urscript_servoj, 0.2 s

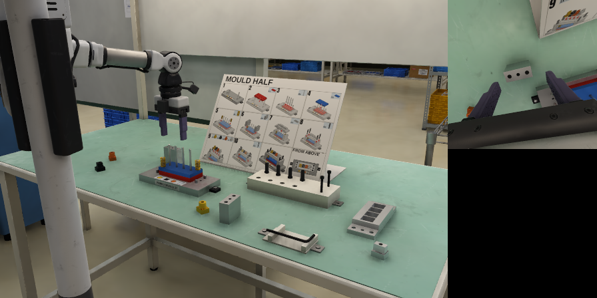R joints -50 96 100 83 82 80 -15, 819 94 97, 0 -1 -100, -29 -96 1, 80. Torso joints 662. Base. Camera -283 -599 452, 86 41 -30, 42 -91 -2
servoj([-0.8740, 1.6784, 1.7520, 1.4430, 1.4292, 1.3989, -0.2551])
rq_move(70)
set_torso([0.662])
set_base([0.000, 0.000, 0.0000])

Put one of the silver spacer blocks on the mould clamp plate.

servoj([-0.8778, 1.6715, 1.7641, 1.4298, 1.4374, 1.3938, -0.2595])
set_base([0.000, 0.000, -0.0001])
